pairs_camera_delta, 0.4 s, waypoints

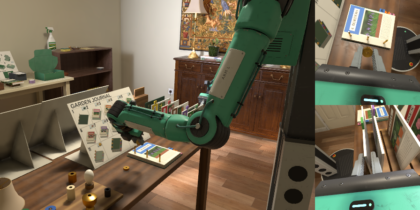R 255 30 1606, -48 65 -58, -85 -18 50, 17. L -80 152 1178, 29 60 75, 87 17 -47, 24. Base. Camera 612, 3 -96 -29

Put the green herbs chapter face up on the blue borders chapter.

R: position x=+0 y=+1 z=-1 rotation rx=-0.1 ry=+0.0 rz=-0.1 grip=-17 | L: position x=+0 y=+0 z=+0 grip=-23 | base forward=+0 left=+0 turn_left=+0.0
